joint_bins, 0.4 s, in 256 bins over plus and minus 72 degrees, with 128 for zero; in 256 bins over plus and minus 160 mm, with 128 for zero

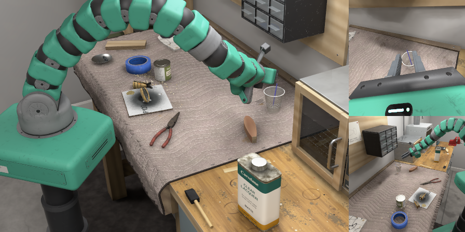R joints 64 17 11 22 77 15 47, 446 -586 163, 87 -17 -47, -19 -98 1, 30. Torso joints 422. Camera -1072 -898 980, 78 34 -53, 36 -93 -7

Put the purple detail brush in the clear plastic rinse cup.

133 127 124 129 132 129 128 69 128
